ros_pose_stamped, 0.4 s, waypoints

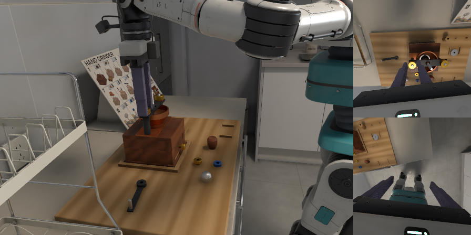R 305 6 347, 0 0 -100, 0 -100 0, 128. L 409 534 183, -1 0 -100, 45 -89 0, 33. Base. Camera -35 998 415, 56 -74 -38, -81 -58 -5
right_pose: {position: {x: 0.3049, y: 0.0065, z: 0.3471}, orientation: {x: -1.000, y: 0.000, z: 0.000, w: 0.001}}
right_gripper: {position: 0.1280}
left_pose: {position: {x: 0.4086, y: 0.5337, z: 0.1829}, orientation: {x: -0.973, y: -0.230, z: 0.003, w: 0.001}}
left_gripper: {position: 0.0330}
base: {forward: 0.0000, left: 0.0000, turn_left: 0.000}

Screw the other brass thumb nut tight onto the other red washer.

right_pose: {position: {x: 0.3048, y: 0.0066, z: 0.3471}, orientation: {x: -1.000, y: 0.000, z: 0.000, w: 0.000}}
left_pose: {position: {x: 0.4086, y: 0.5333, z: 0.1830}, orientation: {x: -0.839, y: -0.544, z: 0.003, w: -0.001}}
left_gripper: {position: 0.0398}
base: {forward: 0.0000, left: 0.0001, turn_left: 0.000}
